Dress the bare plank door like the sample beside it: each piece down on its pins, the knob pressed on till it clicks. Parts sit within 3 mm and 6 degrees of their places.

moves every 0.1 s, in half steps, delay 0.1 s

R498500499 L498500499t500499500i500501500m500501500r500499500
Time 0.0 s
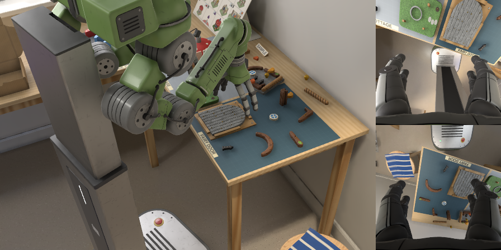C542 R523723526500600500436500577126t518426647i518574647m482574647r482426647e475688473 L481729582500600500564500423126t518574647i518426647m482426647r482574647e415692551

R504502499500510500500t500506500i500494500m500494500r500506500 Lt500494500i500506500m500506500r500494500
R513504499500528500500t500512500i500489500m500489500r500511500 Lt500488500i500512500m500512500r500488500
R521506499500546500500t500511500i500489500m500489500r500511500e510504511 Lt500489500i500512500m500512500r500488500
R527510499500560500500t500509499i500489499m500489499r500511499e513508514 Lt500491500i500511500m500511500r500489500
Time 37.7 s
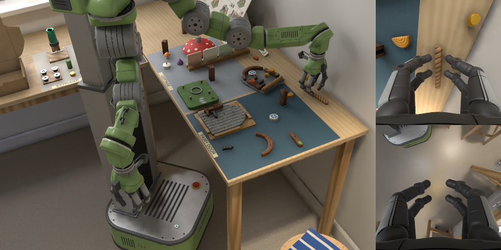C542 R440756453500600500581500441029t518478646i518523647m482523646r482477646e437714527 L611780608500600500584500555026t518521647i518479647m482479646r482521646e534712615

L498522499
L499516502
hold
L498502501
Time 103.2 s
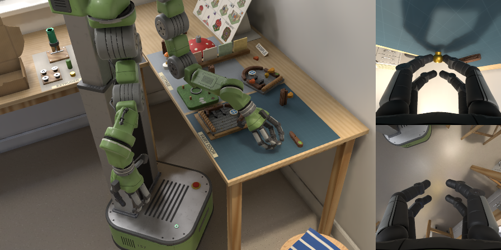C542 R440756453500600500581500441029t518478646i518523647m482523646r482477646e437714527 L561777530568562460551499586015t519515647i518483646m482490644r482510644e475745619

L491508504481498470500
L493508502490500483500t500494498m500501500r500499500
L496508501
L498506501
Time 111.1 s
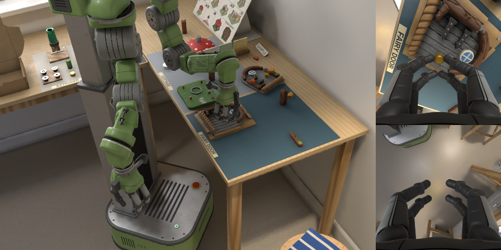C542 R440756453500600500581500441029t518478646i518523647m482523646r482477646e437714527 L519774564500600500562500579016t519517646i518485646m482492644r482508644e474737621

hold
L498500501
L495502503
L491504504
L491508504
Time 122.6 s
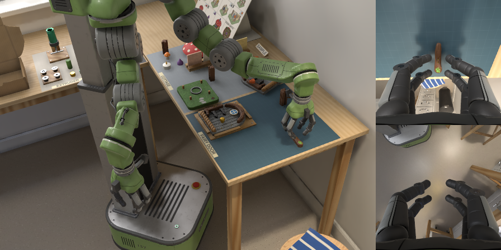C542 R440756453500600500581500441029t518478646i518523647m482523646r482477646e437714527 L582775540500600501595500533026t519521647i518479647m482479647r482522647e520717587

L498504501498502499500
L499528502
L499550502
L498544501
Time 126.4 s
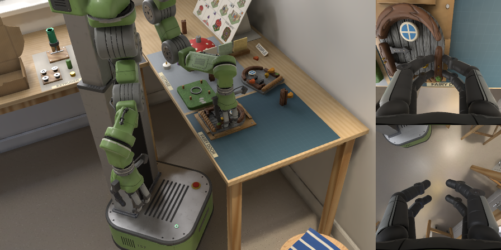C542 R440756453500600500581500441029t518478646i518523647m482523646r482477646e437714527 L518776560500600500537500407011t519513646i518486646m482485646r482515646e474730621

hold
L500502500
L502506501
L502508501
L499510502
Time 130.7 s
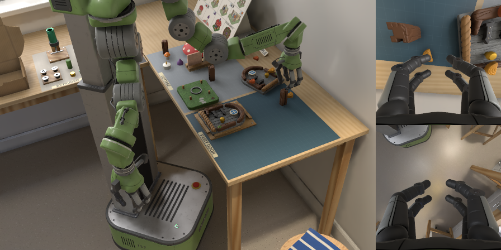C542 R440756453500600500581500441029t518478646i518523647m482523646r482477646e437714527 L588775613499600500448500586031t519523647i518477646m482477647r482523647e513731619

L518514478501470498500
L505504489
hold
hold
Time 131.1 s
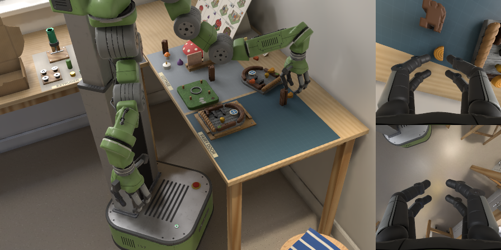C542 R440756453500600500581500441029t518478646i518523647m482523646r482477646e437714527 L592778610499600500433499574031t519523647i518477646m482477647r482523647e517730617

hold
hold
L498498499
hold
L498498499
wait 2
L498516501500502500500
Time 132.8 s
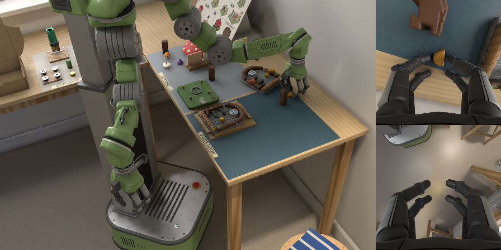C542 R440756453500600500581500441029t518478646i518523647m482523646r482477646e437714527 L592784609500600500434500575030t519522647i518477646m482477646r482523647e516731617

Lt500495500
Lt500496500i500504500m500504500r500495500
Li500504500m500504500
Li500504500
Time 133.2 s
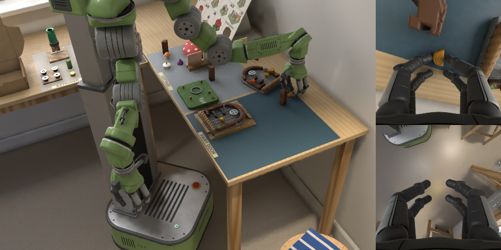C542 R440756453500600500581500441029t518478646i518523647m482523646r482477646e437714527 L592784610500600500434499575021t519518647i518481646m482482646r482517647e516731617

Lt500496499i500504499m500503499r500496499
hold
L498496499t500495499i500505499m500503499r500496499
L498484499t500495498
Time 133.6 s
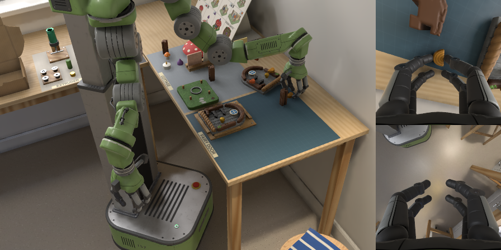C542 R440756453500600500581500441029t518478646i518523647m482523646r482477646e437714527 L592784610500600500434499575020t519517647i518482646m482485646r482514646e516731617

L485468510r500498499
L457460528
L430458531500508500500
L406460521500518500500t500497499i500507498
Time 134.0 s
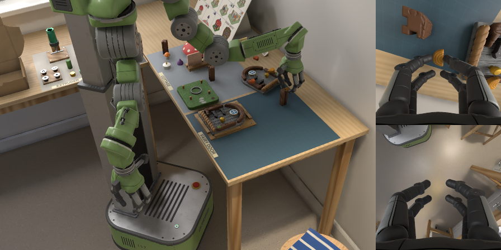C542 R440756453500600500581500441029t518478646i518523647m482523646r482477646e437714527 L584776614500600500436500577019t519516646i518481647m482487645r482511645e509733619

L396468493500530500500
L399478459499546502500
L410488433501560502500
L418494419501568502500
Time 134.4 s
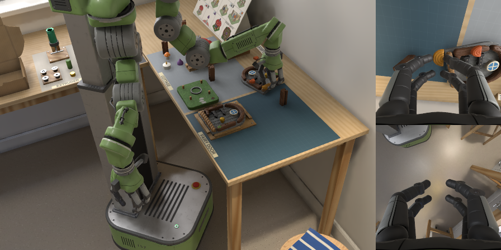C542 R440756453500600500581500441029t518478646i518523647m482523646r482477646e437714527 L563771607501600500464500593019t519516646i518481647m482487645r482511645e491735618

L424498410499574502500
L427500407499580502500
L429502407499582502500
L427502407499582502500
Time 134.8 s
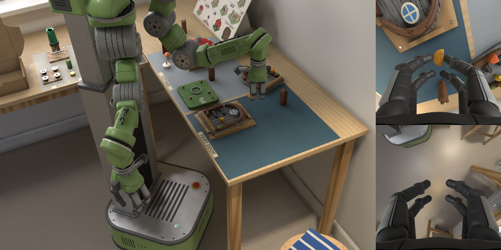C542 R440756453500600500581500441029t518478646i518523647m482523646r482477646e437714527 L549771589501600501513499599019t519517646i518481647m482487645r482511645e483734617

L428500405498582501500
L428498405498582501500
L427498407499580502500
L427496408499578502500
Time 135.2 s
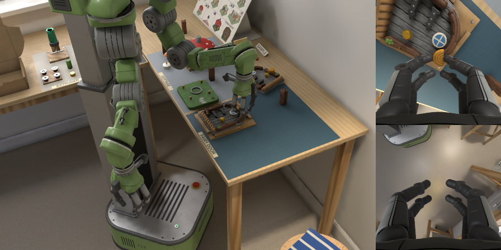C542 R440756453500600500581500441029t518478646i518523647m482523646r482477646e437714527 L532771567501600501572499570019t519517646i518481647m482487645r482511645e479733616

L435498417498566501500
L449504433498548501500
L466506458498530501500
L484502481
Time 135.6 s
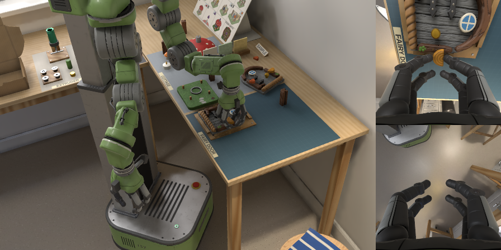C542 R440756453500600500581500441029t518478646i518523647m482523646r482477646e437714527 L522771553501600501592499540019t519517646i518481647m482487645r482511645e480732613

Le499474504
Le499474504
L499498502499500502500
hold
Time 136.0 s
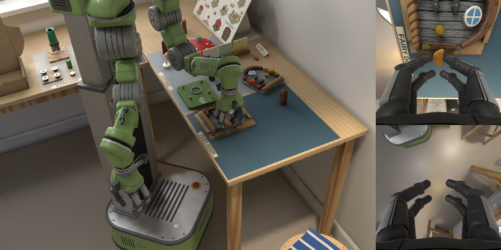C542 R440756453500600500581500441029t518478646i518523647m482523646r482477646e437714527 L521772552500600500593500537019t519517646i518481647m482487645r482511645e480732612

hold
L494502515500502500500
L491506527500504500500
L492508523
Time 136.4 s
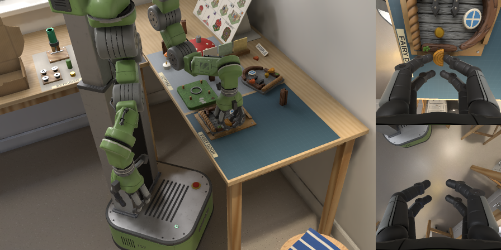C542 R440756453500600500581500441029t518478646i518523647m482523646r482477646e437714527 L520772554500600500593500536019t519517646i518481647m482487645r482511645e478733615

L496508514
L498512506
L499514502
L499512502
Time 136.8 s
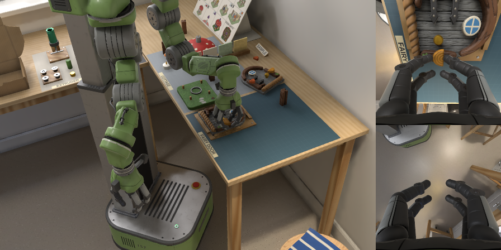C542 R440756453500600500581500441029t518478646i518523647m482523646r482477646e437714527 L519774556500600500593500536019t519517646i518481647m482487645r482511645e477734616

L499510502
hold
hold
L499502502
hold
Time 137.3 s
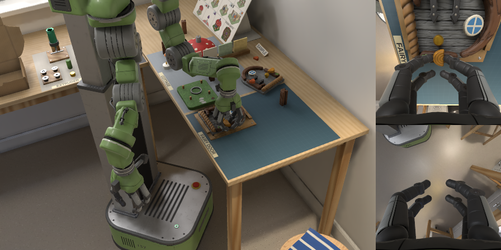C542 R440756453500600500581500441029t518478646i518523647m482523646r482477646e437714527 L520776556500600500593500536019t519517647i518482647m482487645r482511645e477734616

Lt500497499i500504498
L499500502t500499500i500501500
L499496502t500501500i500499500m500499500
Lt500502500i500499500m500498500r500502500
Lt500502500i500498500m500497500r500503500
Lt500503500i500498500m500497500r500504500
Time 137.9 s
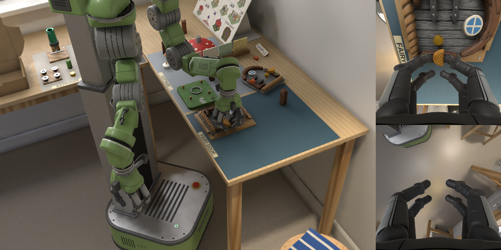C542 R440756453500600500581500441029t518478646i518523647m482523646r482477646e437714527 L520775556500600500593500536023t519519647i518480647m482485645r482513645e477734616

Lt500503500i500497500m500496500r500505500
L499498502i500499500m500495501r500506501
L499494502i500499500r500506502
L498484501m500497501
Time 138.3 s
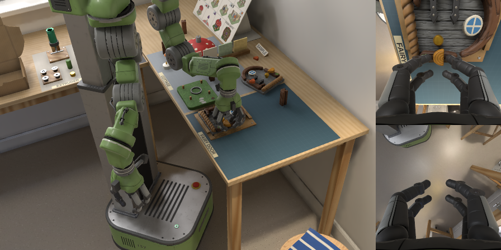C542 R440756453500600500581500441029t518478646i518523647m482523646r482477646e437714527 L520775556500600500593500536028t519522647i518478647m482481646r482518645e477734616

L503474505500496500500m500498501r500503501
L526470526500480500500
L555472552500462500500
L574478571500444500500
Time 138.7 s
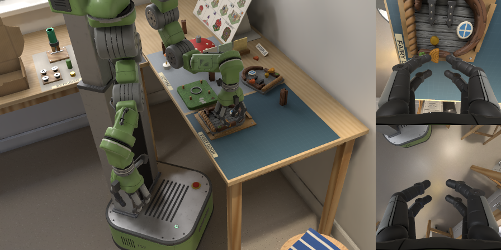C542 R440756453500600500581500441029t518478646i518523647m482523646r482477646e437714527 L524770559500600500589500545028t519522647i518478647m482479647r482521647e478732616

L583484584501434498500
L588488591502428499500
L585492595502424501500
L579494599501420498500
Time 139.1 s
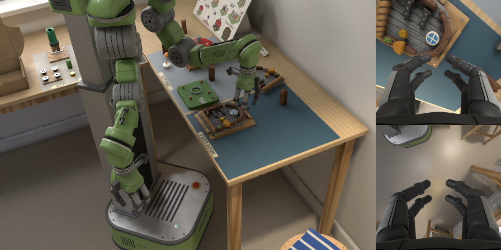C542 R440756453500600500581500441029t518478646i518523647m482523646r482477646e437714527 L544766580499600499551501586028t519522647i518478647m482479647r482522647e482730616

L575494602502418499500
L569496607502416499500
L564496610502414499500
L557498612502412499500
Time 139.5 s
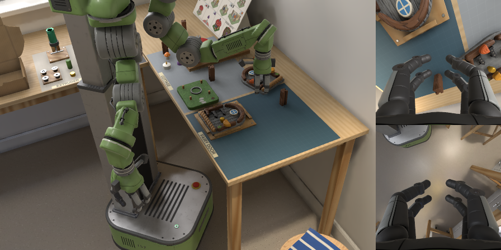C542 R440756453500600500581500441029t518478646i518523647m482523646r482477646e437714527 L557766599500600499499501600028t519522647i518478647m482479647r482522647e487731617

L549500614502410499500
L540500616502408499500
L530502615502408501500
L520504615502408501500
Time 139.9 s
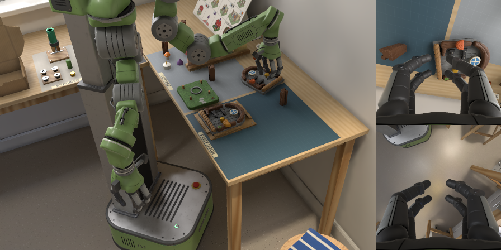C542 R440756453500600500581500441029t518478646i518523647m482523646r482477646e437714527 L568766624500600500437500577028t519522647i518478647m482479647r482522647e495731621

L513504617502408499500
L503506616502410499500
L492508616502410499500
L484512616502410499500
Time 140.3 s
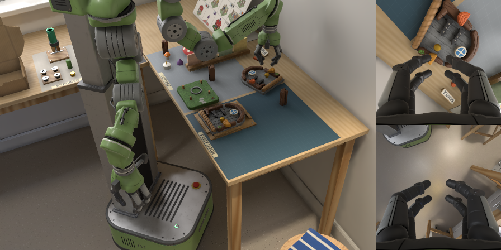C542 R440756453500600500581500441029t518478646i518523647m482523646r482477646e437714527 L570767649499600499402500520028t519522647i518478647m482479647r482522647e501732628

L476516616502410499500
L466522615502410501500
L459528609500416500500
L464534584502434501500
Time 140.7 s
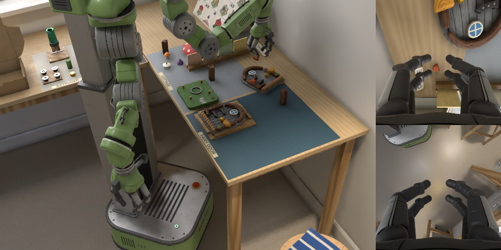C542 R440756453500600500581500441029t518478646i518523647m482523646r482477646e437714527 L563773677500600499415499448028t519522647i518478647m482479647r482522647e502736639

L474536553502458501500
L485524525502480499500
L494508507502494499500
hold
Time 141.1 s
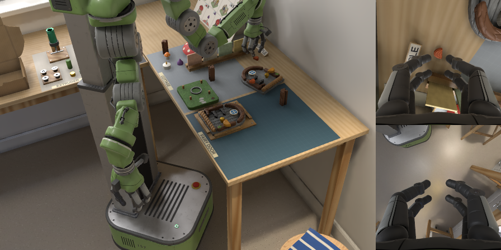C542 R440756453500600500581500441029t518478646i518523647m482523646r482477646e437714527 L560778684500600499427500432028t519522647i518478647m482479647r482522647e500737641

hold
hold
L501516498
L502532499500502500500
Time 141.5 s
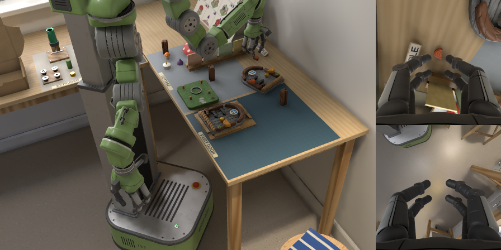C542 R440756453500600500581500441029t518478646i518523647m482523646r482477646e437714527 L560779684500600500427500432028t519522647i518478647m482479647r482522647e500737640

L502532499
L501520498
L498508499
Lm500499500
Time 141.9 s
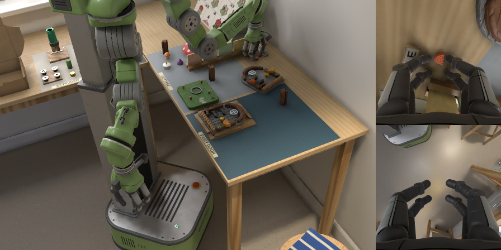C542 R440756453500600500581500441029t518478646i518523647m482523646r482477646e437714527 L560784684500600500426500432027t519522647i518478646m482479647r482522647e500738640

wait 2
Lt500495500i500505500m500505500r500495500
hold
Lt500495500
Lt500496500i500505500m500504500r500495500
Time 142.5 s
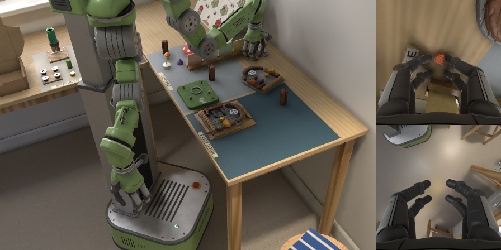C542 R440756453500600500581500441029t518478646i518523647m482523646r482477646e437714527 L560784684500600500426500432022t519518647i518481647m482481647r482519647e499738640

Lt500497499i500504499m500504499r500496499
Lt500496498i500505498m500504498r500496498
L498496499t500495498i500506498m500505498r500496498
L498482499t500496499m500503499r500497499
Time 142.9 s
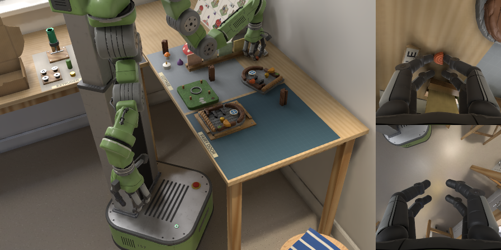C542 R440756453500600500581500441029t518478646i518523647m482523646r482477646e437714527 L560784684500600500426500432017t519516646i518483646m482486646r482514646e499738640

L509464490500514500500
L525452469500536500500
L540452449500560500500
L549460432500578500500
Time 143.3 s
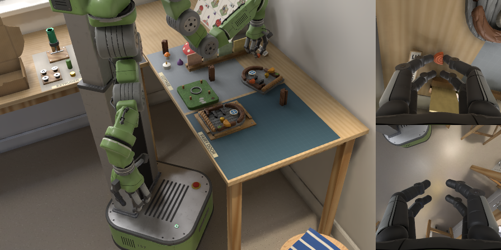C542 R440756453500600500581500441029t518478646i518523647m482523646r482477646e437714527 L564776679500600500415500447017t519516646i518483646m482489645r482511645e503736639

L545470423500588500500
L534480418500592500500
L520484416498592499500
L510486416498592499500
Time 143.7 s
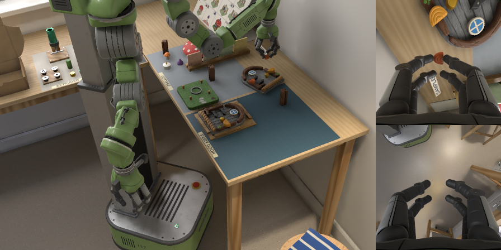C542 R440756453500600500581500441029t518478646i518523647m482523646r482477646e437714527 L573771663500600501400500510017t519516646i518483646m482489645r482511645e506734634

L498488415498592499500
L484492411499592502500
L472494410500592500500
L462494407498592499500
